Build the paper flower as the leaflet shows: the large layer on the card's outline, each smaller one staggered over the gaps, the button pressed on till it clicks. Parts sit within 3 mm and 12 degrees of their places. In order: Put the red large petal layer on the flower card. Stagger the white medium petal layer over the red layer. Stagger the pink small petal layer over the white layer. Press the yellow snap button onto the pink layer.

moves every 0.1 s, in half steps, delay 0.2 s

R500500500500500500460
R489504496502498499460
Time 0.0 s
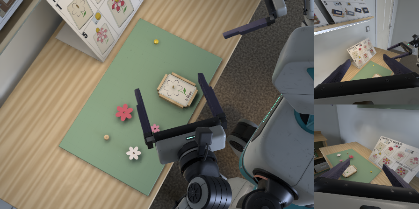C572 R541747398409537479477499597128e632791412 L504700327477538590597498526128e488729225

R475512490501496497460
R457522477502494495500
R443530459505488493500
R436538445508484489462
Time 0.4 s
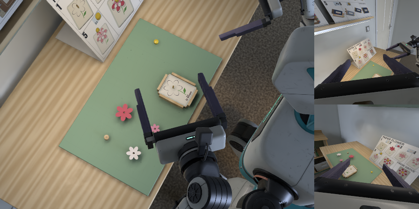C572 R535750395411540477474498597109e629790413 L504700327477538590597498526128e489729225

R433544435509482487500e434494502
R431546430508480485500
R429546431510478484500
R429548435510476484500
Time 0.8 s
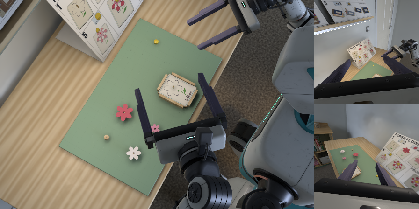C572 R523758384418548470463496593071e620789414 L504700327476538590597498526128e488729225

R428546438510476484500e416484484
R426546439510476484500e412480477
R427544436510476484500e415474474
R428546438512476483500e418470470
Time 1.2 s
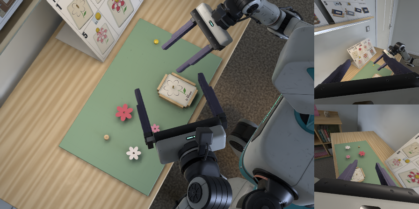C572 R505769368433562459445495583071e597784412 L504700327476538589597498526128e488729226

R428546438510476484500e419468465
R428548438508478485500e424468460
R429548440509480487500e427468454
R434550444510482488500
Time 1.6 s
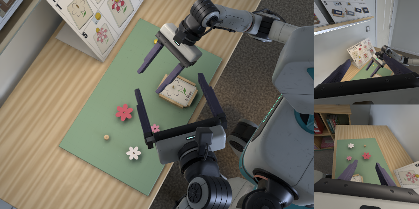C572 R489779354450573453430498572071e579777404 L504700327476538590597498526128e488729225

R437552447506486490500
R450546458504490494500
R466536472
R481522485502498499500
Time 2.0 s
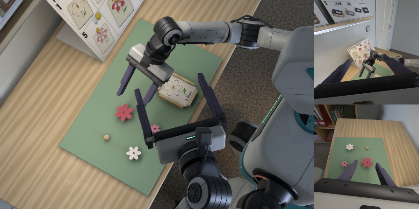C572 R476790343462579452422501563071e567770394 L504700327476538590597498526128e488729226

R492510493
R496502497
hold
hold
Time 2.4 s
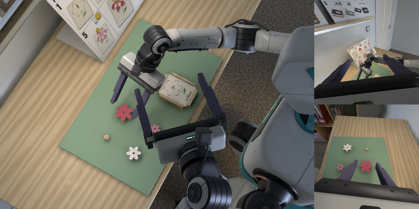C572 R473793341463580452421500562071e565770392 L504700327477538590597498526128e488729226

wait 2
R496510496
R494522492
R494528492
R496524496
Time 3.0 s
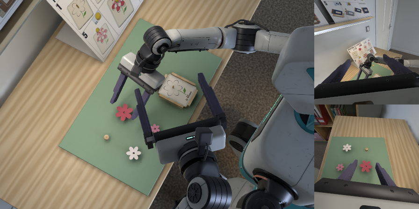C572 R473794341462579452422500562071e565770391 L504700327477538590597498526128e488729225

R498520496
R499514498
hold
hold
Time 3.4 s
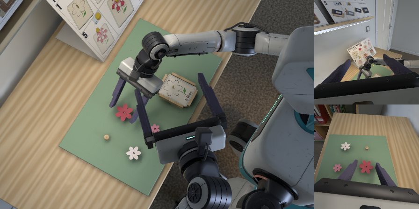C572 R472800340463579452422500562071e566772390 L504700327477538590597498526128e488729225

R500500500501500502481
hold
hold
hold
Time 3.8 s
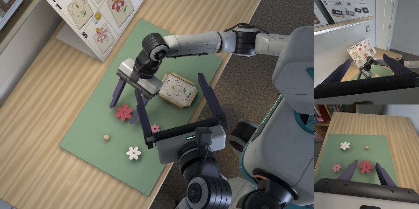C572 R472800340462579452422500562071e566772390 L504700327477538590597498526128e488729225

hold
hold
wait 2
R500488500
R503476501500502500500
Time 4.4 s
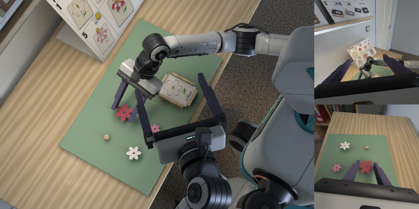C572 R472800340462579452422500562055e566772390 L504700327477538590597498526128e488729225

R513458509500506500500e502496508
R530448519500510500500
R557458534499516498500
R582476546499522498500
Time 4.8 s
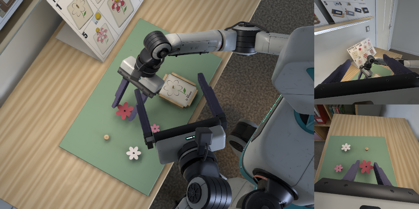C572 R473795340461579453423499564055e566772391 L504700327477538590597498526128e488729225

R591492552499524498500e571544547
R594500553499524498500e574544541
R594504553499524498500e578538539
R591508551501520497500e578532534
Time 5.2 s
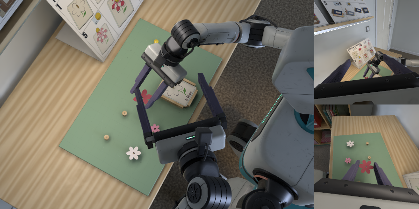C572 R489789350454579460434499575055e577778401 L504700327477538590597498526128e489729225

R572516540501514497500
R550526528499508498500
R525526514499504498500
R507520505
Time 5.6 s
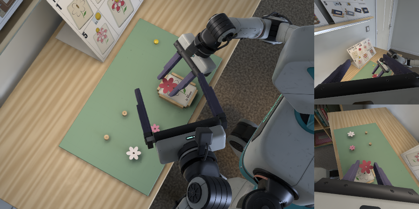C572 R508790360448579468446499584055e594785408 L505700327477538590597498526128e489729225

R500512500
hold
hold
hold
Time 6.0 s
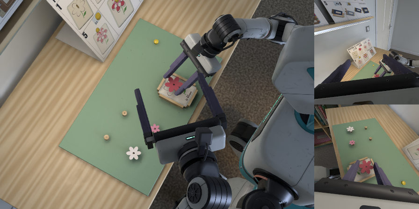C572 R511795362448579468448500585055e599788409 L504700327477538590597498526128e489729225

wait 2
R498502501
R498506501
R500510500
R500512500
R500510500
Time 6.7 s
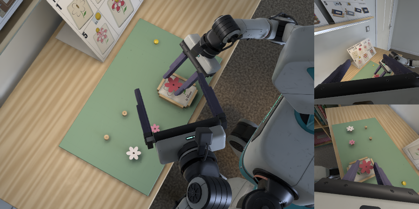C572 R511795362448579468448500585055e599788409 L504700327477538590597498526128e489729225

R500506500
hold
hold
R500510500
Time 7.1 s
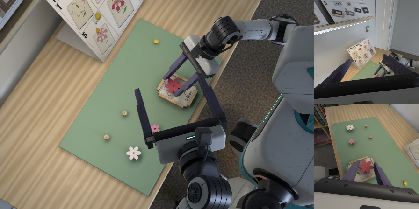C572 R510797362448579468448500585055e601788408 L504700327477538590597498526128e489729225

R500516500
R500514500
R500508500500500500510
hold
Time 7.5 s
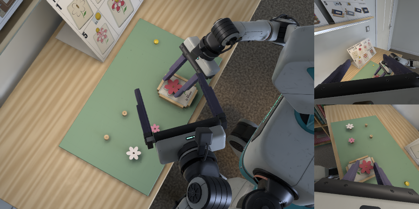C572 R511800362448579468448500585055e602789408 L504700327477538590597498526128e489729225

hold
hold
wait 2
R500484500
R499468498500500500493
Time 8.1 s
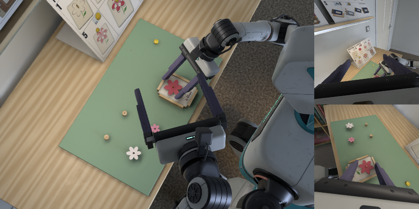C572 R511800362448579468448500585065e602789408 L504700327477538590597498526128e489729225

R488454481
R478450462
R467464438e429486466
R456484422
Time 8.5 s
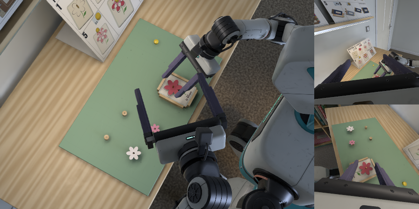C572 R509792359448579468448500585063e594786407 L504700327477538590597498526128e489729225

R454496413
R454498413
R452500414
R452500414e449488439
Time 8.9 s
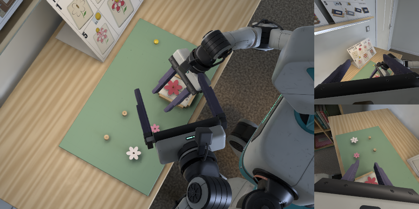C572 R500789342449580468448500585058e579783397 L504700327477538590597498526128e488729225

R452500414e454488436
R454504413e456476448
R457512419e459462472
R460518430e465458484
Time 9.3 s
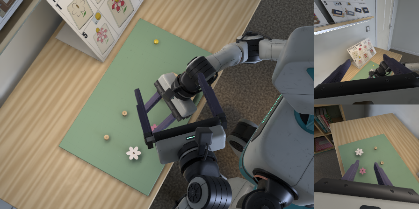C572 R491789326449580468448500585058e571781387 L504700327476538590597498526128e488729225

R470518450e474464493
R482516469e485476501
R492512484e495490503
hold
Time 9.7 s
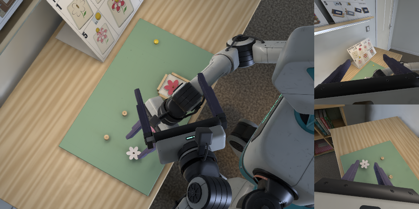C572 R482792311448580469448500585058e562772382 L504700327477538590597498526128e488729225

R499500498
hold
hold
hold
hold
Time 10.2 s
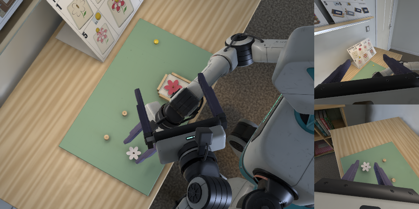C572 R481794308448579468448500585058e562770382 L504700327477538590597498526128e488729225

R497512499
R494524496
R494526496
R495524498
R497518499
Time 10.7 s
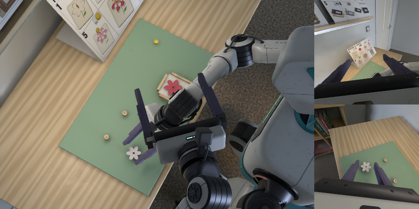C572 R480797308448579468448500585058e562771381 L504700327477538590597498526128e489729225

R500512500
hold
R500502500
R500500500500500500482
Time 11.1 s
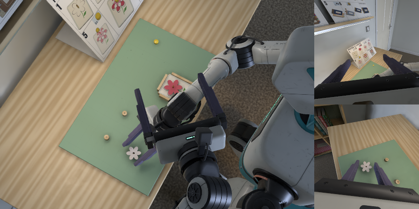C572 R480800308448579468448500585058e563773381 L504700327477538590597498526128e489729225

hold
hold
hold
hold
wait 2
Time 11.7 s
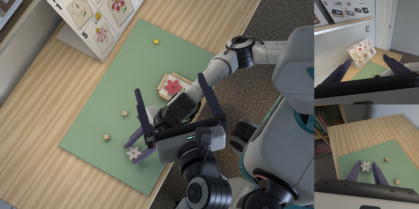C572 R480800308448579468448500585043e563773381 L504700327477538590597498526128e489729225

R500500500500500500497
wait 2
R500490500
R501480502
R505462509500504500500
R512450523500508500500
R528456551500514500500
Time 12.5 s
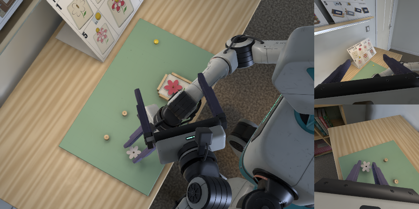C572 R480796309448579469449500586043e562771382 L504700327477538590597498526128e489729225

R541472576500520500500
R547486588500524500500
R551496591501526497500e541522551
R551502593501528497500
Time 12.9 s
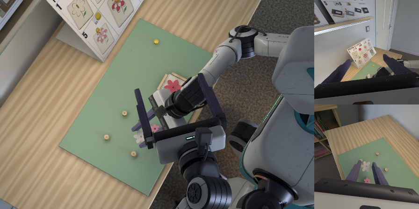C572 R487789321444579474459500591043e564771389 L504700327477538590597498526128e489729225

R552502595502530499500
R552502595502528499500e548502559
R551504593501526497500e550490567
R551508591501524497500
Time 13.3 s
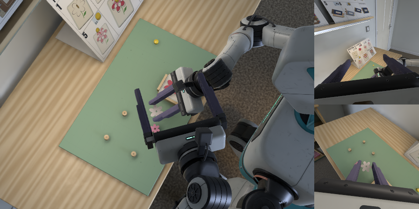C572 R498789341440579487479500598043e574775400 L504700327477538590597498526128e489729225

R548512586499522498500
R536524562499514498500
R522532538502508499500
R509528518
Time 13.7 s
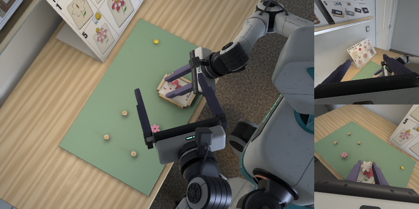C572 R509790360439579497495501600043e587775413 L504700327477538590597498526128e489729225

R503520505
R500510500
R500504500
hold
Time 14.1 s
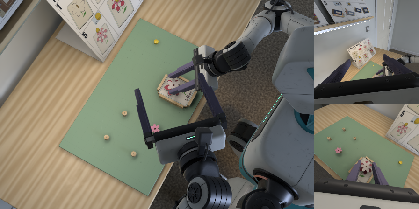C572 R511796363439579499497500600043e594778415 L504700327477538590597498526128e489729225

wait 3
R497502499
R497506499
R500508500
hold
R500502500
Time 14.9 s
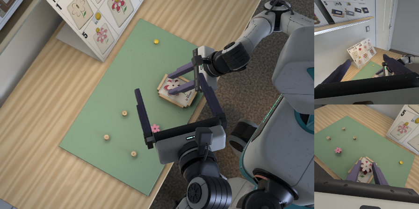C572 R510797363439579499497500600043e594778415 L504700327477538590597498526128e489729225

hold
hold
R500506500
R500510500
R500508500
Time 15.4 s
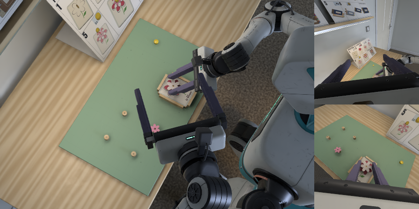C572 R510797363439579499497500600043e594778415 L504700327477538590597498526128e489729225

R500504500500500500510
hold
R500502500
hold
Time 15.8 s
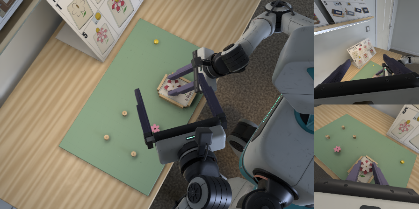C572 R510799363439579499497500600043e595779415 L504700327477538590597498526128e489729225

hold
hold
hold
hold
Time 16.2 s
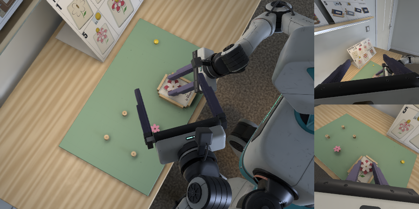C572 R510799363439579499497500600053e595779415 L504700327477538590597498526128e489729225

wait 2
R500486500
R498470496500500500493
R493456481500498500500
R486454460499496498500e443466489
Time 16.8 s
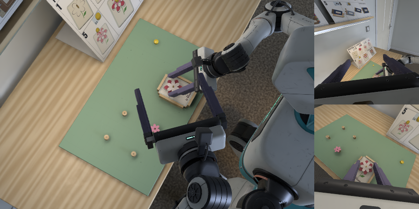C572 R510797363439579499497500600053e595778415 L504700327477538590597498526128e489729225

R476468438499496498500e429458480
R469486421501494497500e427458470
R467498413502494499500e430464459
R467504413500494500500e441478449
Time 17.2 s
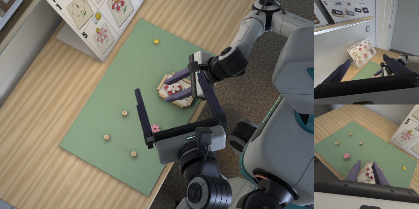C572 R505789350440580496494500600046e579770410 L504700327477538590597498526128e488729225

R470512419499494498500
R475518429499494498500
R481520449498496501500
R488516468
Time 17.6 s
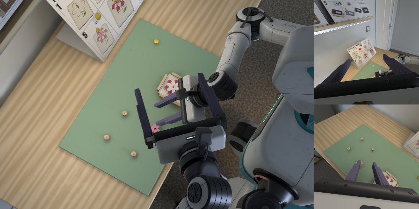C572 R499791334441581495490499600046e570766402 L504700327477538590597498526128e489729225

R495510485
R499504494500498500500
hold
hold
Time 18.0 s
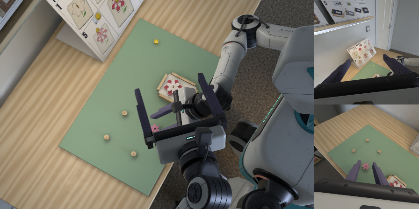C572 R497794328441581494489500599046e566768396 L504700327477538590597498526128e489729225

hold
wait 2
R496510500
R491522500
R492526502
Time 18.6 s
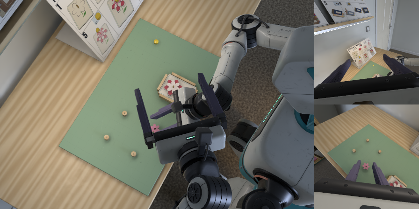C572 R497795328441581493488500599046e567768396 L504700327477538590597498526128e489729225

R496524500
R499520498
R500512500
R500506500
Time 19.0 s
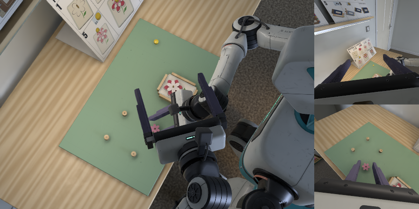C572 R496800328441581493488500599046e568769396 L504700327477538590597498526128e489729225

R500502500
hold
R500498500500500500482
hold
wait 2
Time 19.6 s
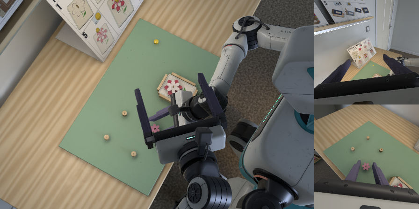C572 R496801328441581493489500599046e568770396 L504700327477538590597498526128e489729225

hold
hold
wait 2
R500492500
R501480502
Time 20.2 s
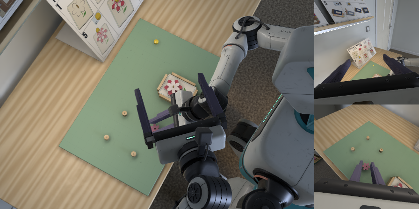C572 R496801328441581493488500599030e568770396 L504700327477538590597498526128e489729225

R505462509500494500500
R508450521500488500500
R520458548500480500500
R533470573500472500500
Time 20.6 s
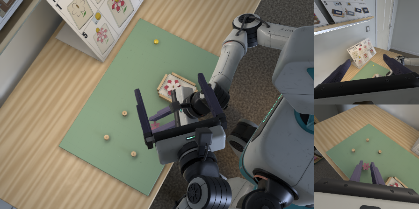C572 R496795329441581491485500599030e567768397 L504700327477538590597498526128e489729225

R539486586500468500500
R538496588500466500500
R537506587499468498500
R535512583499472498500
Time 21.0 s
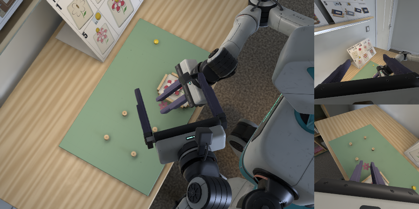C572 R503789345444580480465499594030e578765413 L504700327477538590597498526128e489729225

R526522561500480500500
R516530537500490500500
R508528516
R503520505
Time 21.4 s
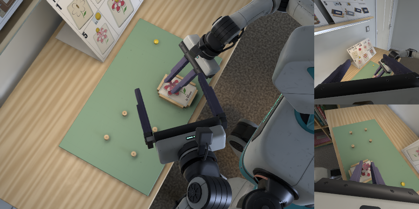C572 R510793361449580469448500586030e600765426 L504700327477538590597498526128e489729225

R501512502502500499500
hold
hold
hold
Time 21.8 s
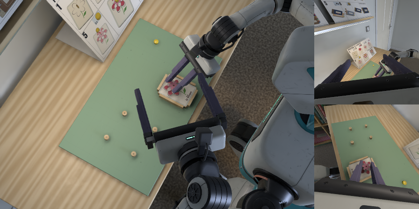C572 R511796362450581469448500585030e601766426 L504700327477538590597498526128e489729225

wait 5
R497502499
R497506499
R500508500
hold
hold
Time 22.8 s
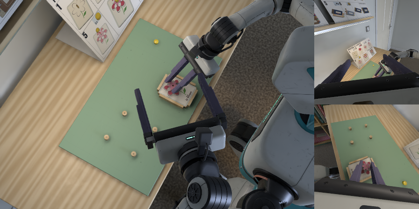C572 R510797362449581469448500585030e601767426 L504700327477538590597498526128e489729225

R501500502
R501496502
R500496500
hold
hold
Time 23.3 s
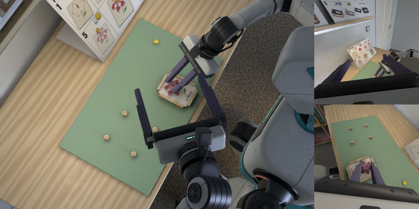C572 R511796362450581469448500585030e601766426 L504700327477538590597498526128e489729225

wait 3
R502502499
R502504499
R500508500
hold
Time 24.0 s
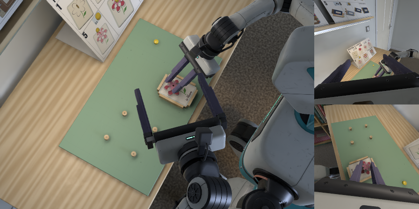C572 R511796362450581469448500585030e601766426 L504700327477538590597498526128e489729225

hold
R500500500
R500496500
hold
hold
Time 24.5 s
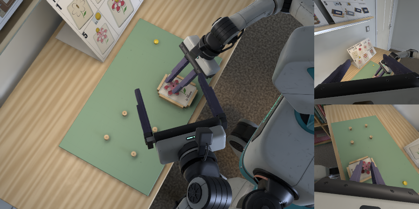C572 R511797362449581469448500585030e601767426 L504700327477538590597498526128e489729225

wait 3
R501500502
R501502502
R501504502
R500508500
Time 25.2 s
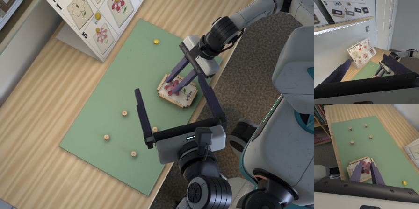C572 R511796362450581469448500585030e601766426 L504700327477538590597498526128e489729225

hold
hold
hold
R500502500
